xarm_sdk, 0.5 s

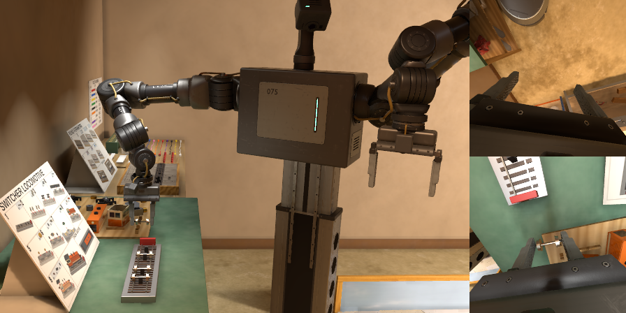R 285 -427 66, 0 1 -100, 54 -84 -1, 51. L 440 366 349, 0 0 -100, 0 100 0, 110. Base. Camera 1477 489 605, -88 -44 -21, -45 89 4
right.set_servo_cartesian([285.0, -427.3, 66.1, -179.7, -0.1, 32.6])
right.set_gripper_position(393)
left.set_servo_cartesian([439.9, 366.2, 349.0, 179.9, 0.0, -180.0])
left.set_gripper_position(850)
base.move(0.0, 0.0, 0.0)

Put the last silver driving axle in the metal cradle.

right.set_servo_cartesian([371.8, -348.1, 66.3, -179.7, 0.0, 33.1])
right.set_gripper_position(311)
left.set_servo_cartesian([439.6, 366.6, 349.0, 180.0, 0.0, -180.0])
